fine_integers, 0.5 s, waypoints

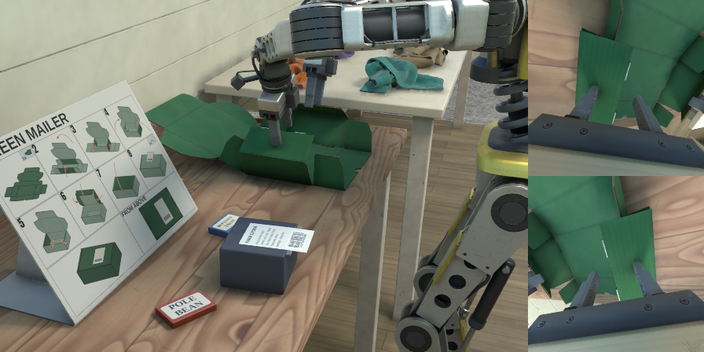R 459 -117 117, 1 32 -95, -1 -95 -32, 60. L 458 108 116, 0 -32 -95, 0 -95 32, 60. Base. Camera -26 1405 612, 35 -85 -40, -93 -38 0
45861,-11664,11650,-28197,96,-111,5965,45823,10798,11626,28170,-27,38,6000,0,0,0

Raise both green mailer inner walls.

45842,-19322,9490,-29552,80,-134,5971,45814,18448,9489,29540,-35,-34,6007,2,0,0
